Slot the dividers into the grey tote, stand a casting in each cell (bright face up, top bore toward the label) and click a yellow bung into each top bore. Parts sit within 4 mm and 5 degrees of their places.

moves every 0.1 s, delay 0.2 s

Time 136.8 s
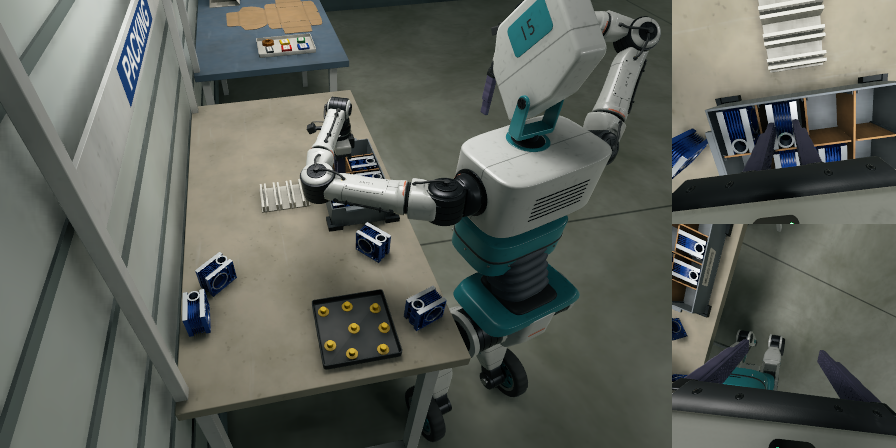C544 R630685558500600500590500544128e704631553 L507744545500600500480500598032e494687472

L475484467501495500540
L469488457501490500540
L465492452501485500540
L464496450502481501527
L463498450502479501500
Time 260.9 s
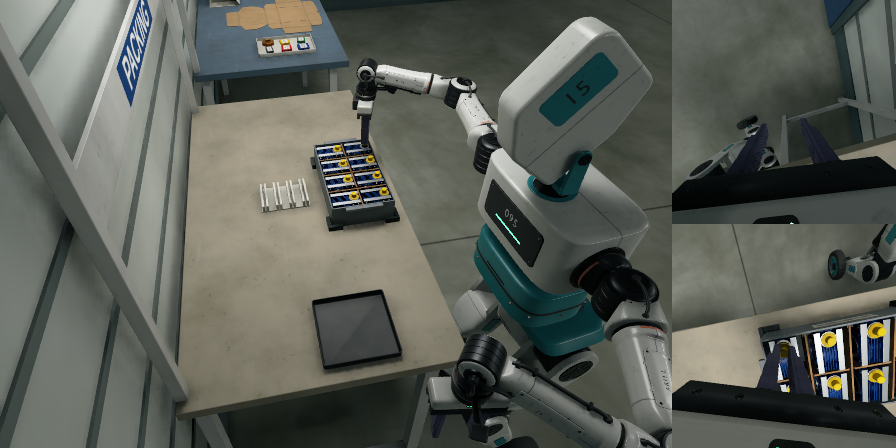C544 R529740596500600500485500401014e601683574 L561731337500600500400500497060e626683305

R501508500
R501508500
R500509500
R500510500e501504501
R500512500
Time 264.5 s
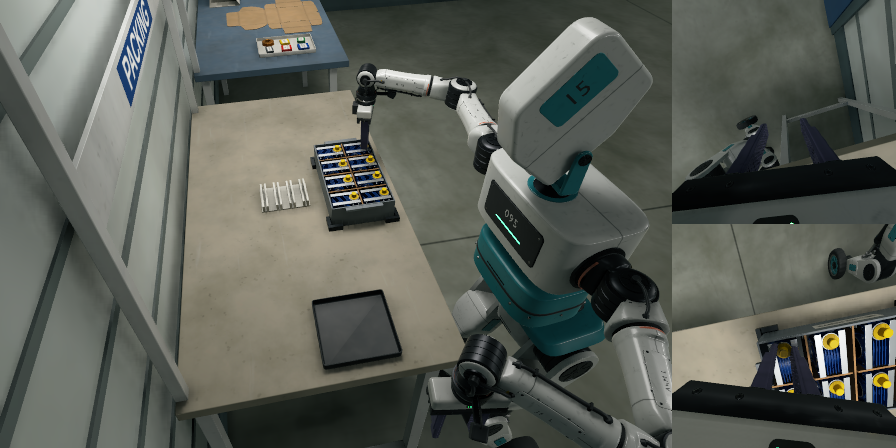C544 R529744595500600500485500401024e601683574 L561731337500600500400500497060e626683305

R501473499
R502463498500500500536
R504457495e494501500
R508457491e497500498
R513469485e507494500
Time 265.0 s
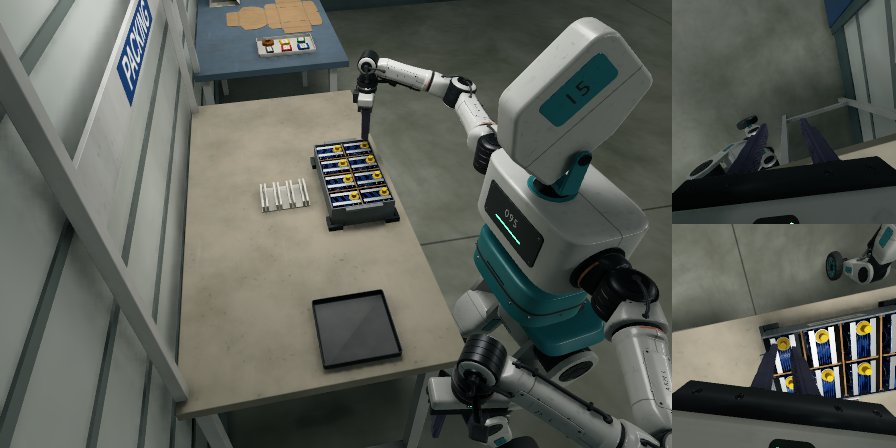C544 R530731594500600500485500401024e600682574 L561731337500600500400500497060e626683305

R518484480e516493502
R518493480e521491501 Le500502500
R515499482e519492501
R509501489e511495500
hold
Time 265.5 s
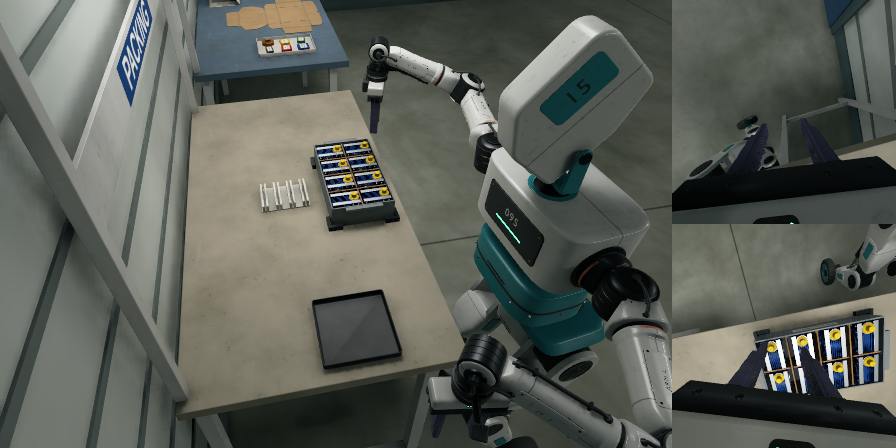C544 R537719585500600501485501401060e605680574 L561731337500600500400500497060e627683305

hold
hold
R500500500
hold
hold
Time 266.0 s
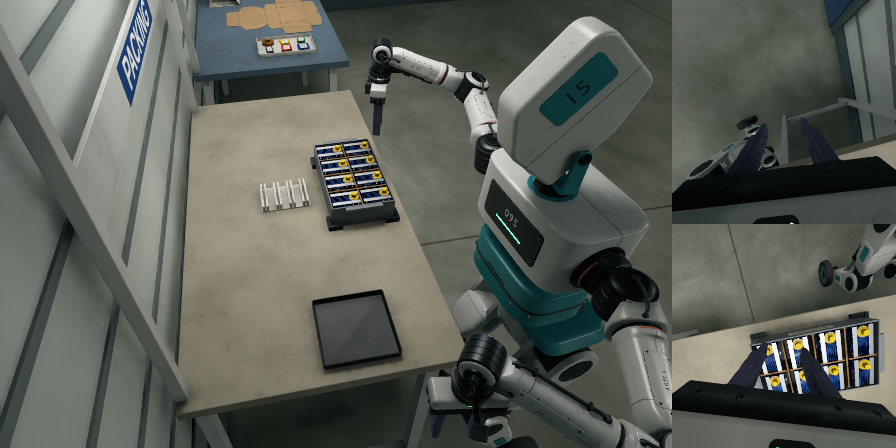C544 R539719583500600500485500401060e608678574 L561731337500600500400500497060e626684305

hold
hold
hold
hold
hold
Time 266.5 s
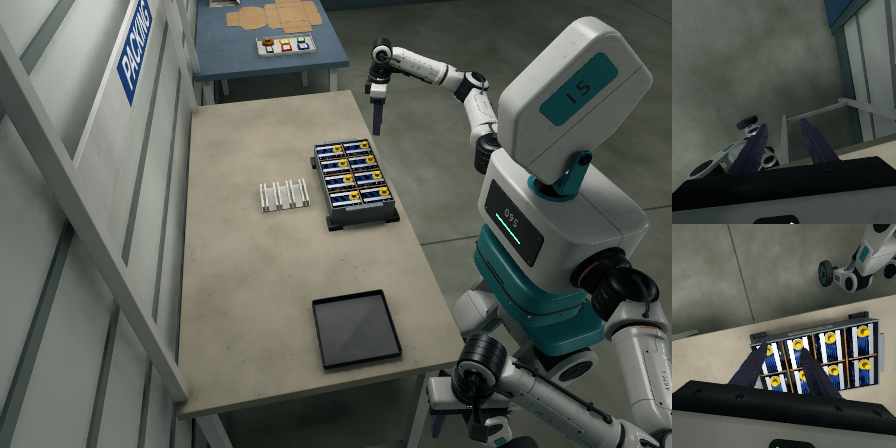C544 R539719583500600500485500401060e608678574 L561731337500600500400500497060e626684305

done
